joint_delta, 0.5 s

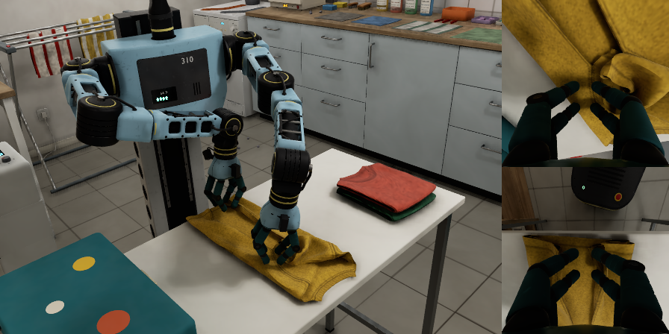R joints 88 7 -106 104 83 -83 -7, 343 22 30, 3 -12 -99, -25 96 -13, 17, tips 19 -17 131, 19 16 131, -19 17 131, -19 -16 131. L joints 80 -4 -91 25 98 -79 -83, 601 28 34, -7 -19 -98, 34 92 -20, 16, tips 18 16 131, 19 -16 131, -19 -16 131, -19 15 131. Torso joints 659. Base. Camera 1337 -338 688, -81 36 -47, 44 90 -6

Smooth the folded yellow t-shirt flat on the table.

R538547533546539484488500t500500500i500500500m500501500r500499500 L559578449711501538668501t500500499i500499500m500499500r500501500 T498 B500500500
